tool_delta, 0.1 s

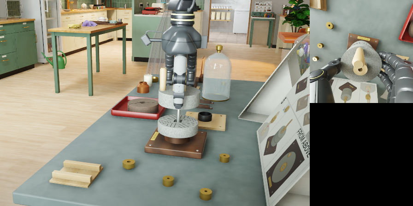R 69 241 872, 0 100 0, 8 0 100, 102, tips 0 -64 176, 30 54 178, 0 61 178, -30 54 178. Camera 1190, 1 30 96, 100 -2 0

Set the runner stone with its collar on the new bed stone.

R500500513500500500485t500526499i500485499m500480499r500486499
